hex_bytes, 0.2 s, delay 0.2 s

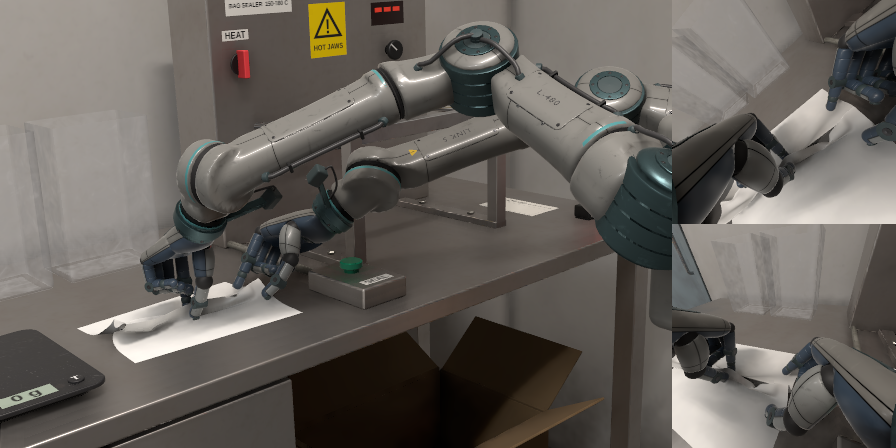R -132 408 1198, -46 76 -46, -69 1 72, 27, tips 15 17 122, 15 80 123, 7 36 87, -8 32 78, -18 32 70. L -210 414 1128, 1 100 -2, 70 -2 -72, 0, tips 16 -41 120, 16 -58 122, 6 -36 84, -8 -31 76, -18 -32 69. Camera 427, -1 26 96, 100 4 0

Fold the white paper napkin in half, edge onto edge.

7F680580A800800800C808008008008007F3800800800800800800800800800800800800800800800800FFF8008008008037EF7FC800800800800800800800800800
